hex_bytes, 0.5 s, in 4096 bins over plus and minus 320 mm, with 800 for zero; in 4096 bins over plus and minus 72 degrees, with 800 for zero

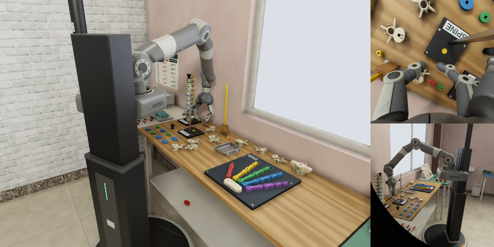R 113 548 1458, -12 97 -21, -87 -1 48, 25, tips 0 -27 176, 30 125 157, 0 21 178, -30 121 160. Base. Camera 644, 0 37 93, 100 0 0

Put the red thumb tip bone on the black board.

6EB81E83C8777AE59CDD18008278068008087FD800810803800806800800800800
